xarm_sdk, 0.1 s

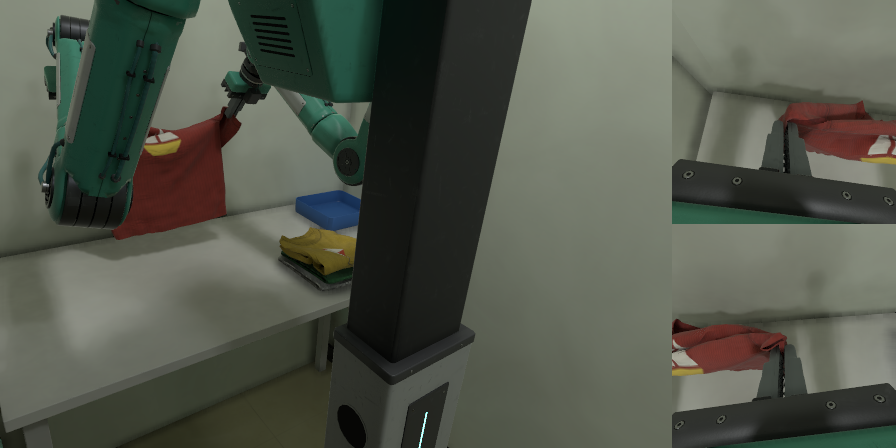R 656 -110 372, 59 14 -80, 13 -99 -8, 3. L 656 257 378, 61 -2 -79, -3 -100 0, 3. Base. Camera -491 470 603, 70 -60 -38, -62 -78 9
right.set_servo_cartesian([656.1, -109.5, 371.8, -174.5, -36.7, 4.2])
right.set_gripper_position(24)
left.set_servo_cartesian([656.5, 256.5, 378.2, 180.0, -37.7, -1.9])
left.set_gripper_position(22)
base.move(0.0, 0.0, 0.0)

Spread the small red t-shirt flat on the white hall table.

right.set_servo_cartesian([667.0, -102.8, 372.1, -174.0, -37.6, 4.2])
right.set_gripper_position(0)
left.set_servo_cartesian([668.2, 273.4, 378.9, 179.9, -38.3, -1.3])
left.set_gripper_position(0)
